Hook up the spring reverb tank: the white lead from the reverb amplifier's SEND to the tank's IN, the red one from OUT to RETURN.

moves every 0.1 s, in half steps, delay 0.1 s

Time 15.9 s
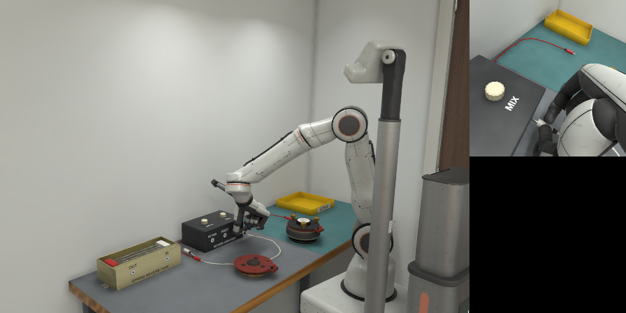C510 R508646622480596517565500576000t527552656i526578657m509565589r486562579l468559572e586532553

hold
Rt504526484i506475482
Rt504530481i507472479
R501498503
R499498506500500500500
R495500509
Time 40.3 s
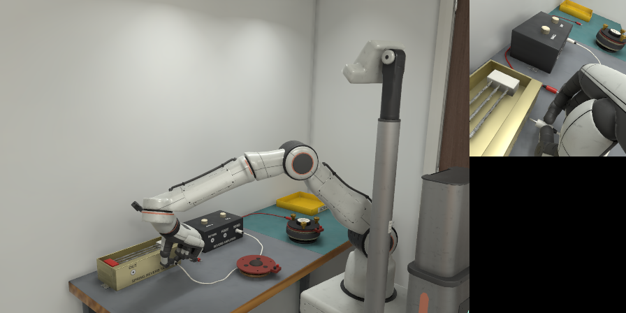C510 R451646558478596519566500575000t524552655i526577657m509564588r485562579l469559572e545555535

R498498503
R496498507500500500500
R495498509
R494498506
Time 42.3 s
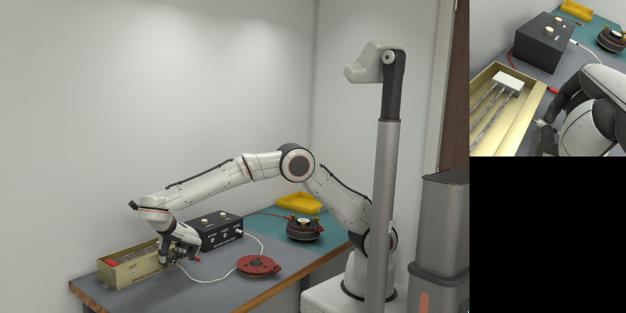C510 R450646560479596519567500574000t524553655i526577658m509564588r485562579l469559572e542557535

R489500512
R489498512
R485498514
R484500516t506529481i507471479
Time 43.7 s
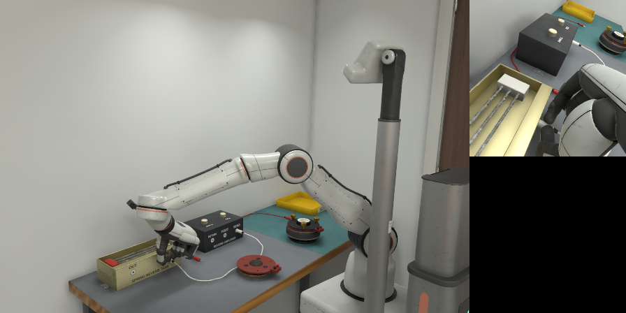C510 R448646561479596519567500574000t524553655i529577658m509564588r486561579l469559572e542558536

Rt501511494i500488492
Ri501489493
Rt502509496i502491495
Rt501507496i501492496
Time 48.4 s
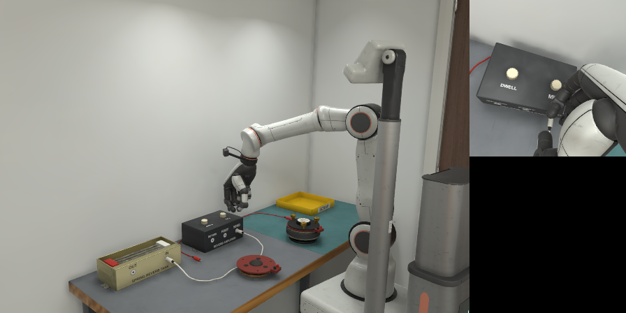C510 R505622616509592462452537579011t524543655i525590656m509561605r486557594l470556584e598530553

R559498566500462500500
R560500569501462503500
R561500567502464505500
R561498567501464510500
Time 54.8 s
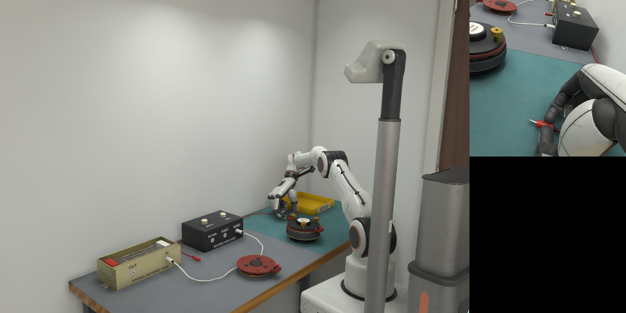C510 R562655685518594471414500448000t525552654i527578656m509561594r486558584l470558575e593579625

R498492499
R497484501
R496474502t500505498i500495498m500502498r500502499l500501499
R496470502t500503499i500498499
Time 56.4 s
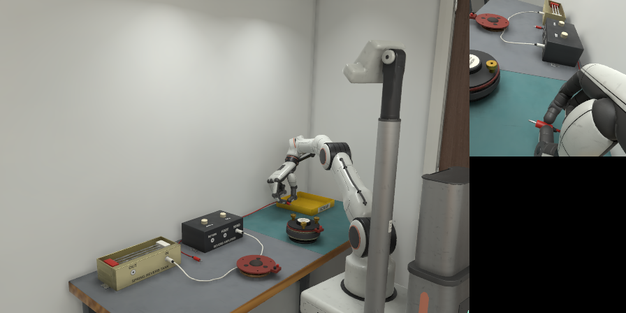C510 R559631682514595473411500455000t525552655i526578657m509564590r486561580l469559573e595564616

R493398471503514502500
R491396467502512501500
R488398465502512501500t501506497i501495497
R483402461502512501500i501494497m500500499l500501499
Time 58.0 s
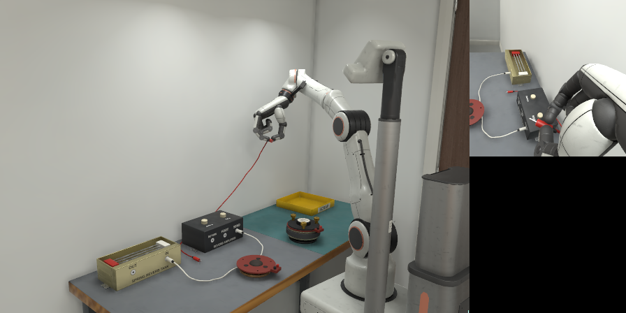C510 R534558641504595468401501488000t525552655i526577657m509564589r485561579l468560572e595536579

R455440429490508501500
R457440425490508501500
R457442422490506501500
R458444421490504501500
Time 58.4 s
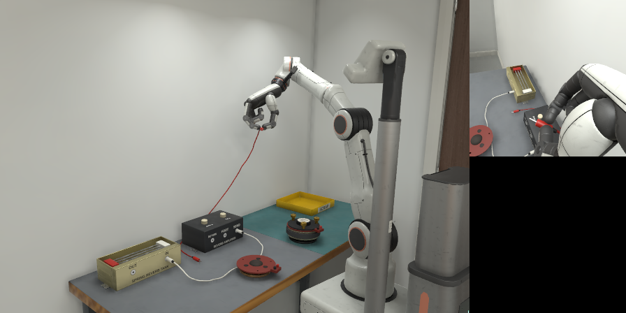C510 R524545625503592461400501495000t525552655i526577657m509564589r485561579l468560572e594534573

R458448423490504501500
R458448421487504502500
R460450417486504501500
R461454418484504500500
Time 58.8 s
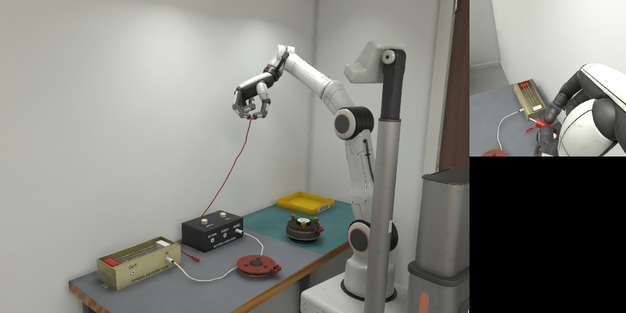C510 R513532605502588453400501498000t525552655i526577657m509564589r485561579l468560572e593533567

R461456416483504502500
R460458417483502502500
R463458415483502502500
R467460412483504502500
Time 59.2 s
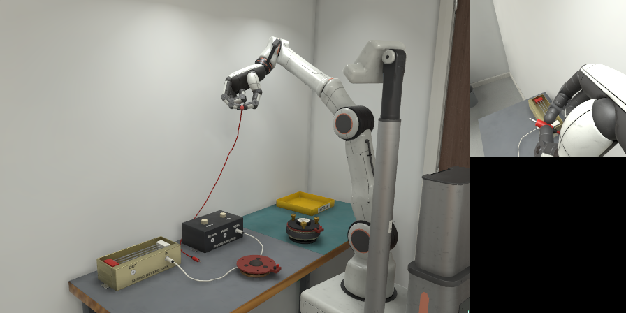C510 R504523586501582443400501499000t525552655i526577657m509564589r485561579l468560572e591532563

R471464410483504502500
R473466406485502503500
R475470406486502504500
R481472404487502502500
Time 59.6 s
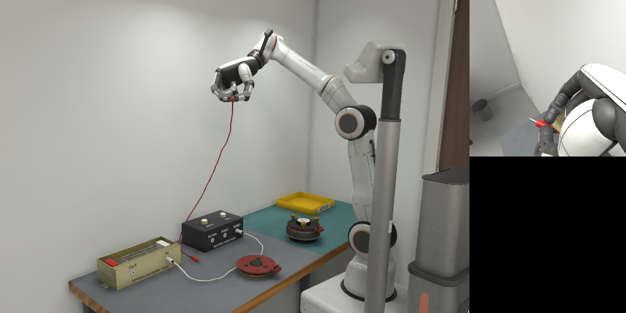C510 R497515565501575434400501500000t525552655i526577657m509564589r485561579l468560572e594530557

R485474402487502502500
R487478401489502503500
R493482399489502503500
R498486398490502501500
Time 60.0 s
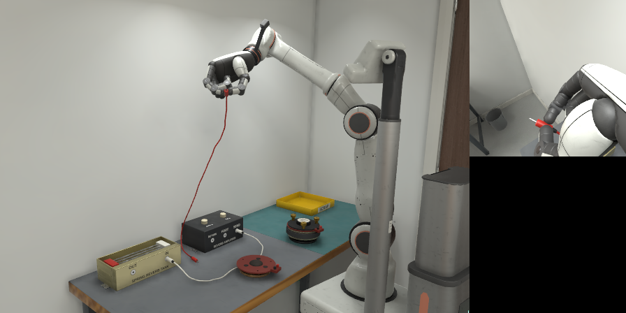C510 R493510546501570428400501500000t525552655i526577657m509564589r485561579l468560572e597530552

R503488398490502501500
R504490399489502503500
R507494398492502502500
R506494396492500502500
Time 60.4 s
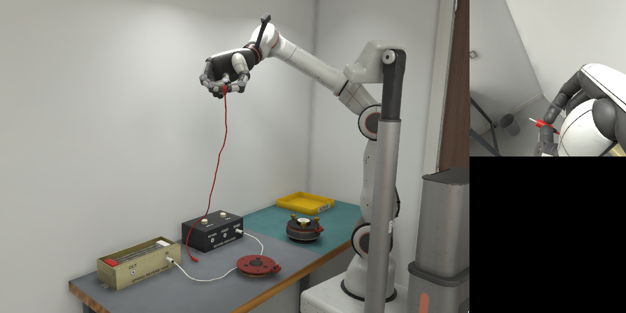C510 R493507523500564423400501500000t525552655i526577657m509564589r485561579l468560572e605529547

R507494398492500502500
R506496400490502501500
R507496398492500502500
R507494398492500502500
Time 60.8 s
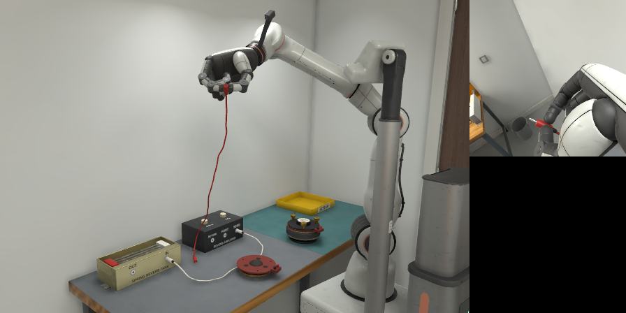C510 R494506497501558419400501499000t525552655i526577657m509564589r485561579l468560572e613529546

R506494396493500501500
R506494400495500502500
R505496413495500502500
R506496430495500502500
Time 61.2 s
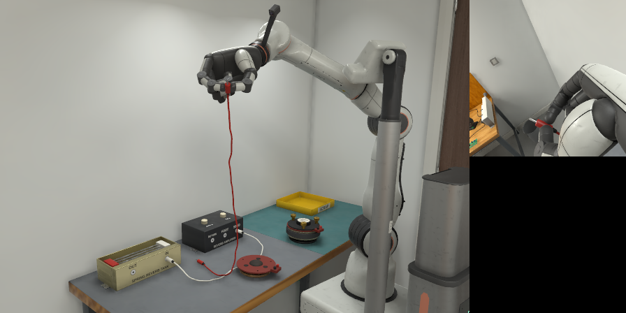C510 R495504474502555417400501498000t525552655i526577657m509564589r485561579l468560572e612529547

R503498451
R502498469497500501500
R501498487
R501498498499500502500t500507496i501494497
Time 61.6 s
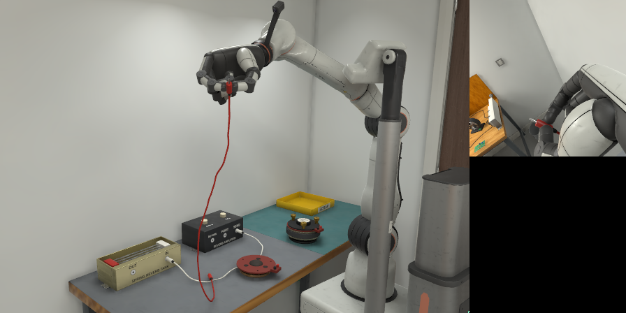C510 R496504464502553415400501498000t525552655i526577657m509564589r485561579l468560572e611529547

R501500503t500505497i501496498
hold
Rm500500501r500500501l501499501
Rt500505498
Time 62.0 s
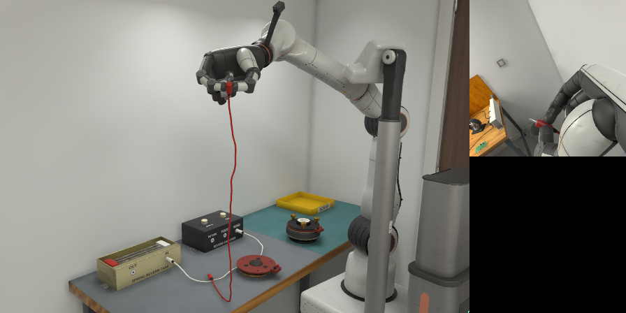C510 R496504463502553415400500497000t525552655i526577657m509564589r485561579l468560572e611529547

R502498504
R503498506
hold
hold
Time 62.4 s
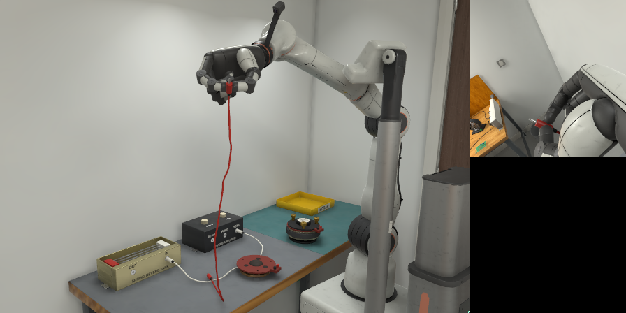C510 R496504464502553415400500498000t525552655i526577657m509564590r486561580l469559573e612529547

hold
hold
hold
hold
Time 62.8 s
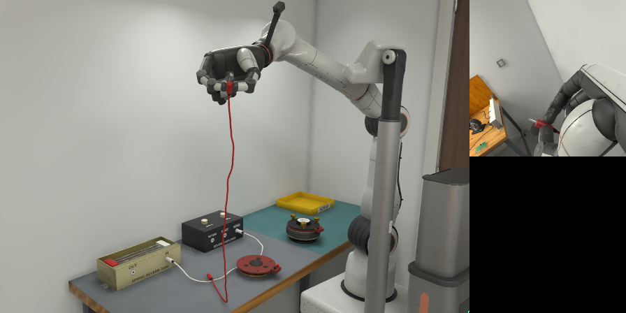C510 R496504464502553415400500498000t525552655i526577657m509564590r486561580l469559573e612529547

hold
hold
hold
hold
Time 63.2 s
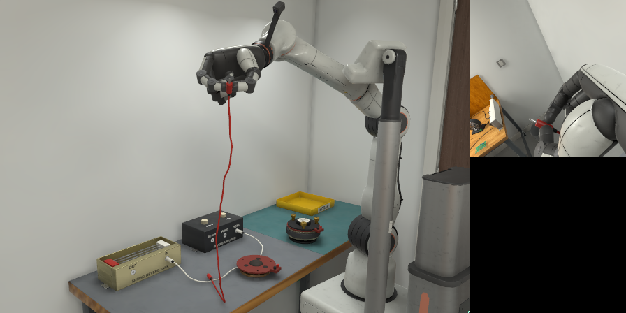C510 R496504464502553415400500498000t525552655i526577657m509564590r486561580l469559573e612529547

hold
hold
hold
hold
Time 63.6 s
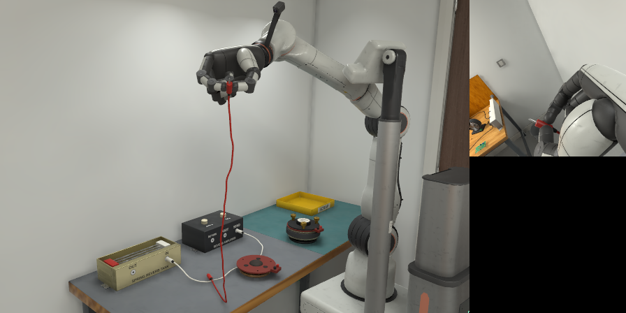C510 R496504464502553415400500498000t525552655i526577657m509564590r486561580l469559573e612529547

hold
hold
R488508509501506498500
R470520517504512498500
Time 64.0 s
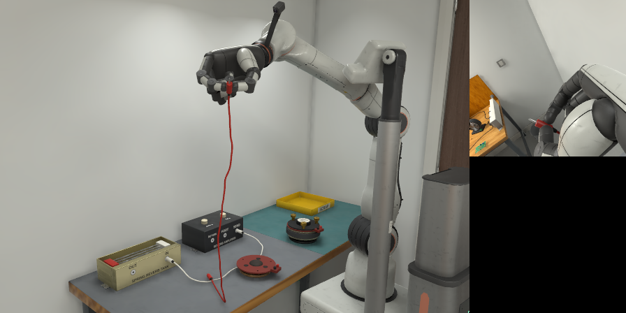C510 R496504464502553415400500498000t525552655i526577657m509564590r486561580l469559573e612529547

R451532525505516498500
R439540530506522497500
R430546534507526495500
R426550536508530493500t500506497
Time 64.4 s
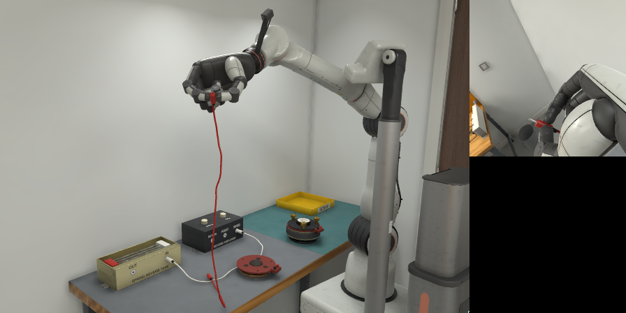C510 R483512470492557418401503512000t525552655i526577657m509564590r486561580l469559573e608529546

R424552537508532493500t501507497i501494497r500501499
R424552537508534493500t501508496i501493496m500500499l500501499
R426556534508534493500t501509496i501492496
R428560533507536492500t501510495
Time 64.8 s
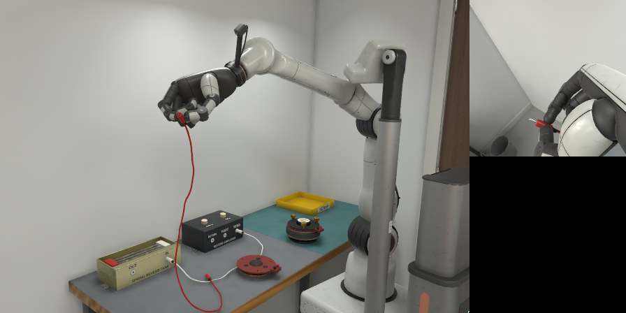C510 R465524478477562425407507535000t525552655i526577657m509564589r486561580l469559573e602529544

R434564531507536492500
R438568529505536491500
R443572527505536491500
R448574526503538490500
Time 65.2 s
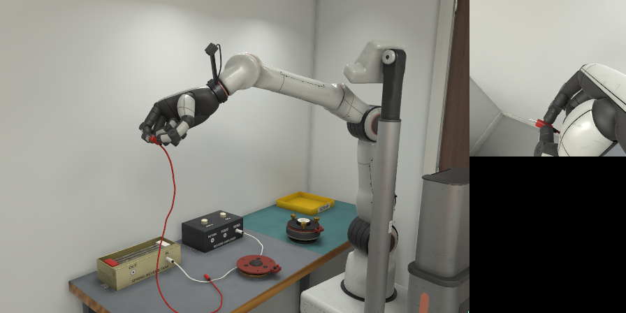C510 R450538485463567435419512558000t525552655i526577657m509564589r486561579l468560572e594530541

R455572523501538489500
R459572520501536489500
R464574519501536489500
R469576514499536490500
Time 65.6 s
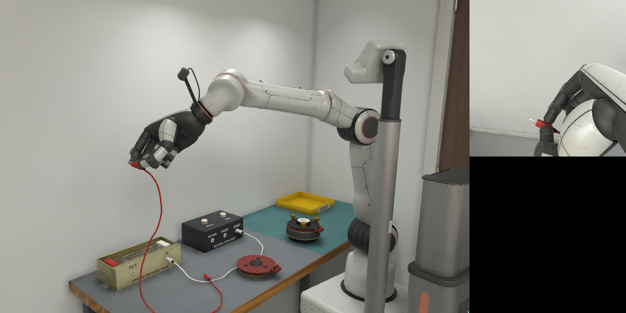C510 R440553490454570445436516575000t525552655i526577657m509564589r486561579l468560572e588531538

R472578516499538490500
R477578517499536490500
R481578517499536490500
R483580518500536488500
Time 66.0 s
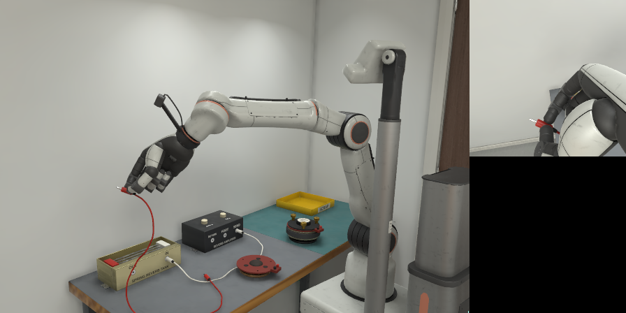C510 R433570494446573458460522589000t525552655i526577657m509564589r486561579l468560572e579534533

R487580518500536488500
R494582519500536488500
R503580520500534488500
R510580522501534487500
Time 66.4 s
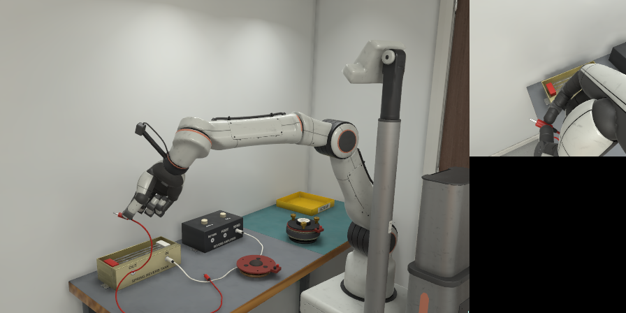C510 R430590499443578474490525596000t525552655i526577657m509564589r486561579l468560572e566541527

R517578523500534484500
R521576524498534483500
R525574525497534485500
R526572526497534485500
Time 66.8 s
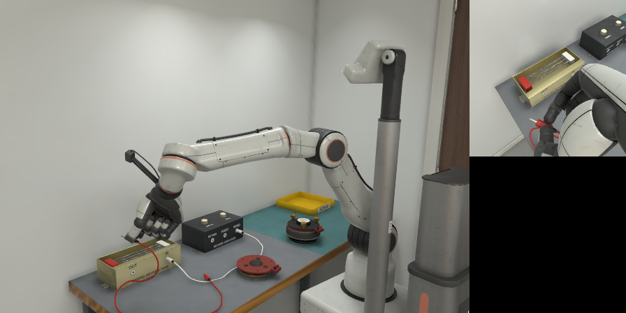C510 R433606504446583486515526595000t525552655i526577657m509564589r486561579l468560572e560545524

R526570531495534484500
R525566533495532485500
R526562535494532487500
R525560537496534486500
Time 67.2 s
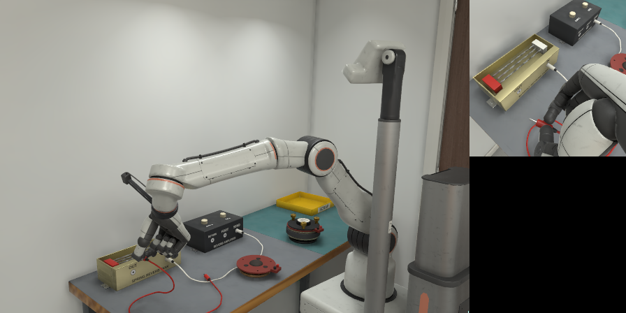C510 R438621511453588496541526588000t525552655i526577657m509564589r486561579l468560572e554550523

R522548533495530488500
R518538529496524491500
R515526522497516494500
R511518513498512495500t500508496
